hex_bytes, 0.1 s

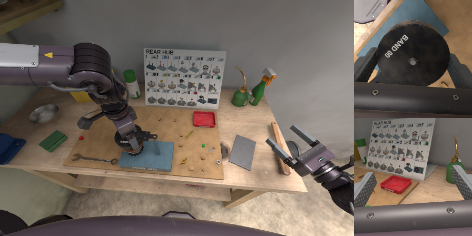R 359 409 258, -44 0 90, 90 0 44, 110. L -174 435 275, 0 100 0, -58 0 81, 97. Base. Camera 623, 0 78 63, 100 0 0

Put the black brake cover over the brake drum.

8008008008008008000007FF80182B800800800302800800800
